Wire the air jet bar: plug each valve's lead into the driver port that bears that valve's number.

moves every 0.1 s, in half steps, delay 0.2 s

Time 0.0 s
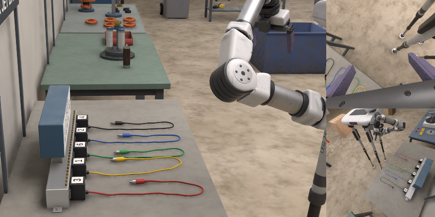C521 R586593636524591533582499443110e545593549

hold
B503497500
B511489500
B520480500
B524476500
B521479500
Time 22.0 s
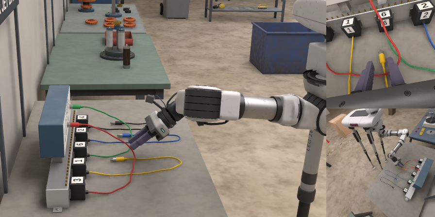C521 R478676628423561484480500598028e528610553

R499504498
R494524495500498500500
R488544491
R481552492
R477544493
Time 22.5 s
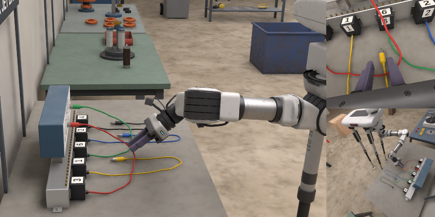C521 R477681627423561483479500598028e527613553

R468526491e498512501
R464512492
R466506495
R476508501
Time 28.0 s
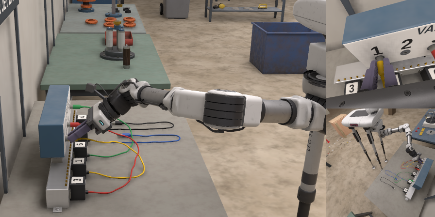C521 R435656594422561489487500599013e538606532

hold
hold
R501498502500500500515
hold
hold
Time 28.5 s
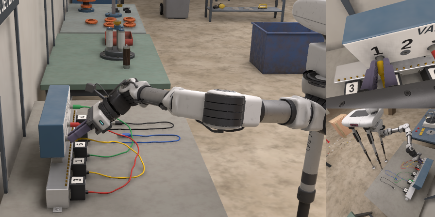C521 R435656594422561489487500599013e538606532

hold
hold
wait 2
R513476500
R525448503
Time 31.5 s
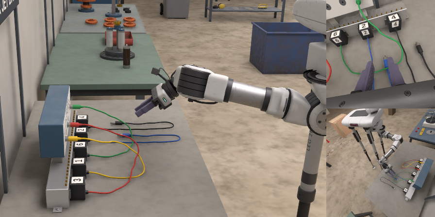C521 R480670675420560493492501600028e525611593

R500518503
hold
hold
hold
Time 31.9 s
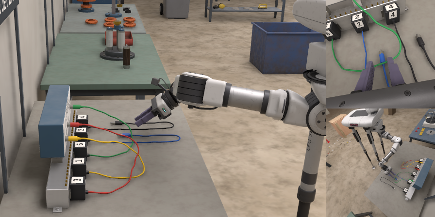C521 R480676676420560493492501600028e525614594

R482502499501500492500
R463506498502500483500
R451508495503500480500
R451512495503500478500
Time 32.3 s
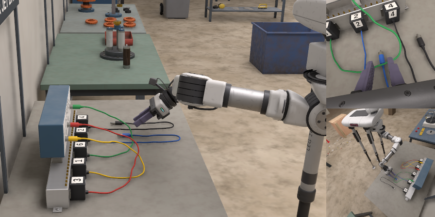C521 R477677676424565493492500600028e525615593

R461522495501498482500
R475534497502498489500
R490540500
R497538500
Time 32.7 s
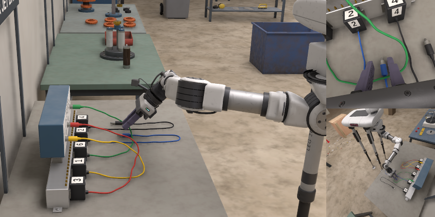C521 R469682675433574494491500600028e524618592

R504532502
R507524502
R506514501
hold
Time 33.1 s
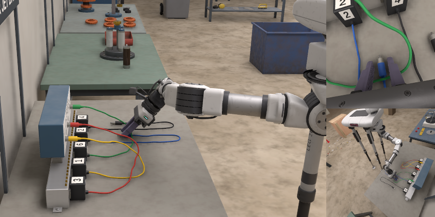C521 R469688675433574494491500600028e524622593

hold
R502504499499500498472
hold
hold
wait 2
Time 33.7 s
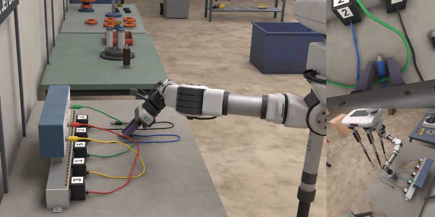C521 R469689675433574494491500600028e524622593

hold
hold
hold
R484492482
R468480461
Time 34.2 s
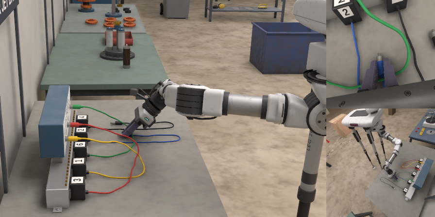C521 R469689675433574493491500600013e524622593

R457458447
R461438449
R470418457
R482404466
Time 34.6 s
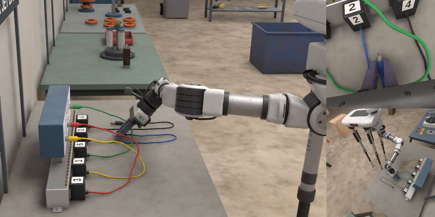C521 R463683667433574494491500600013e523618584

R489396473e508440471
R489396473e511440474
R490396470
R487400462
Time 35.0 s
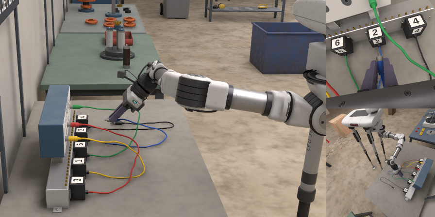C521 R459662660433574494491500600013e525606577

R482414446
R478430429500498500500
R473454412
R470474402500498500500
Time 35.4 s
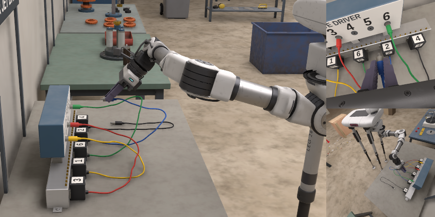C521 R455643650433574494491500600013e528597568

R468490396500496500500
R468498399
R468508399498498501500
R467518404498498501500
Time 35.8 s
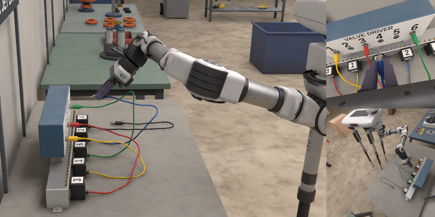C521 R449637630434574493489500599013e531596553

R471536422
R475554444500498500500
R480564467
R485564484
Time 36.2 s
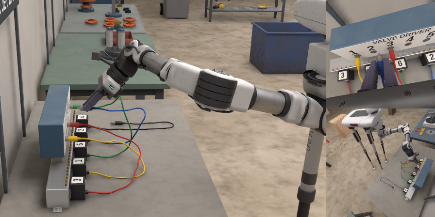C521 R443643612433574491488500599013e534600542

R491552494
R494536499
R498518501
hold
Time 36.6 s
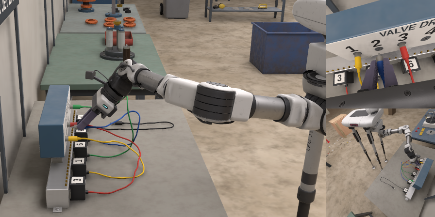C521 R440655608433574491487500599013e533606541

hold
hold
hold
R492500499
R483502498
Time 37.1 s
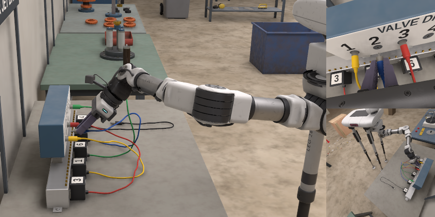C521 R440656608433574491487500599013e533606541

R480502497
R480502497
R483500498501500502500
R482500496
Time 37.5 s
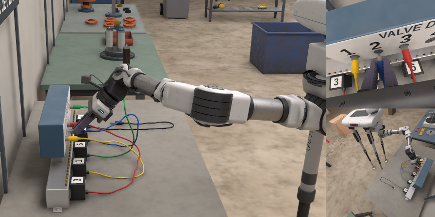C521 R436657608433574491487500599013e532607543

R478502497500500503500
R475502497499500506500
R480502497
hold
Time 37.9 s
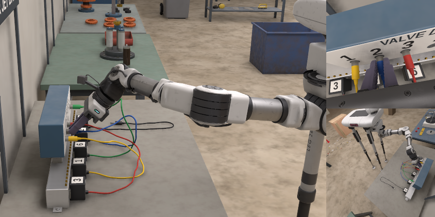C521 R434657608433574491487500599013e531608544

R488502497500500503500
R493500498
R497500500500500500500
R500500500
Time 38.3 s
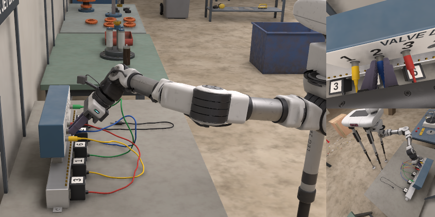C521 R434657608433574491487500599013e531608544

hold
R500500500
hold
hold
R500500500500500500515
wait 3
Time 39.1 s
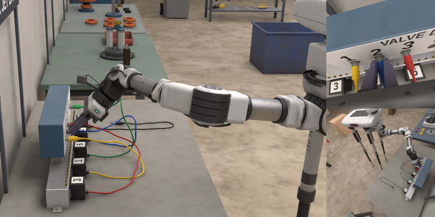C521 R434657608433574491487500599013e531608544

hold
hold
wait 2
R514474502
R526446505
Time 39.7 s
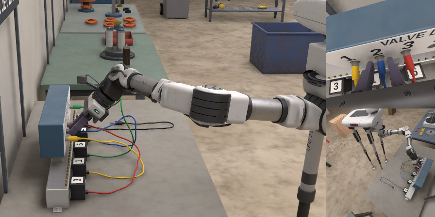C521 R434657608433574491487500599028e531608544

R537422509
R543418520500500500500
R543436550500502503500
R542464581499504506500e493470538
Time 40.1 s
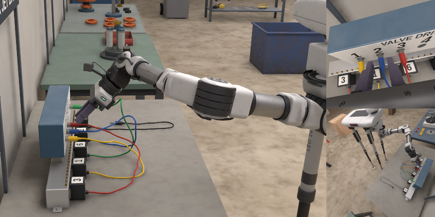C521 R441643610433574491487500599028e534600542

R539488601499506508500e486480551
R534496605499506508500
R533500606500506507500
R533498606500504507500
